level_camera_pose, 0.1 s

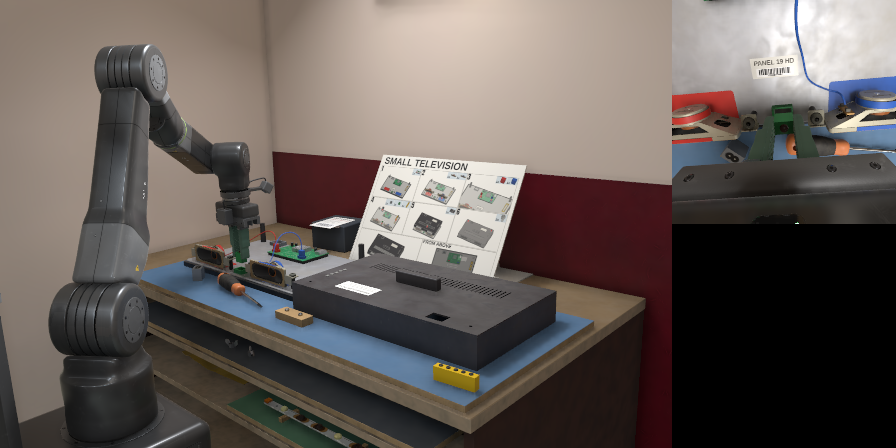R -243 403 1474, 1 100 2, 70 1 -71, 21. Base. Camera 482, -1 23 97, 100 4 0
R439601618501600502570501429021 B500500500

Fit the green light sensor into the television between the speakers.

R438603618501600501570500429000
